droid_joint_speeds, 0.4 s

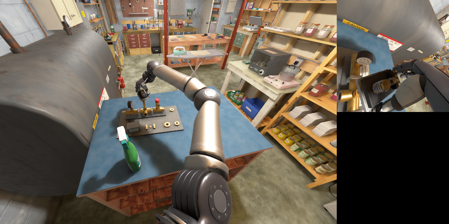R joints 128 74 56 69 -79 -59 -5, 542 -484 177, 1 0 -100, 100 -6 1, 81, tips 12 -5 104, 17 89 104, 3 89 105, -11 90 102. Torso joints 808. Base. Head -57 43. Camera 96 -71 577, 39 -61 -69, -84 -54 0

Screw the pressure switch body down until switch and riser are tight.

[0.06, 0.02, -0.04, 0.18, -0.09, 0.01, 0.18, 0.00, 0.001, -0.008, 0.000, 0.000, 0.000, 0.000, 0.000, 0.000, 0.000, 0.000, 0.000, 0.000, 0.000, 0.000, 0.000, 0.000, 0.00, 0.00]
